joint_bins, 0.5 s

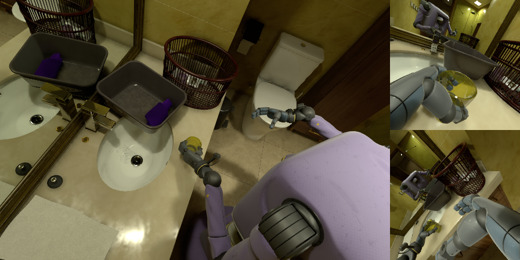R joints 23 42 -30 118 -103 45 -111, 440 -93 189, -20 96 -19, 92 12 -36, 83, tips 17 -11 104, 26 92 107, 7 92 107. L joints -7 14 -13 119 -18 -42 102, 482 216 63, 68 -55 -49, -62 -78 1, 49, tips 16 -8 105, 26 -73 106, 7 -73 106. Torso joints 352. Camera 136 612 937, 39 -42 -82, -44 -87 23

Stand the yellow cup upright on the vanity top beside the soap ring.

128 128 128 128 128 128 128 255 128 128 128 128 128 128 128 128 128 127 126 129 120 125 137 129 105 128 128 128 128 128 128 128 128 128 128
